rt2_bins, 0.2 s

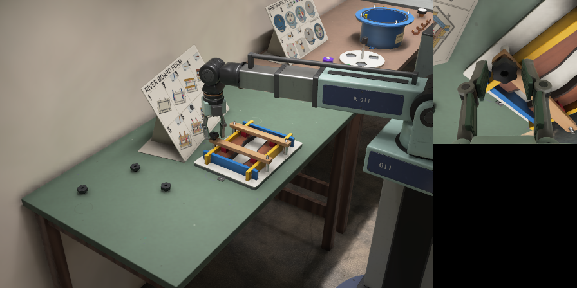R 169 -642 83, 0 0 -100, -78 62 0, 42. Base. Camera 1364 266 994, -67 -51 -54, -59 80 -1

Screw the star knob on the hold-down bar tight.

0 128 128 128 128 128 129 250 128 128 128
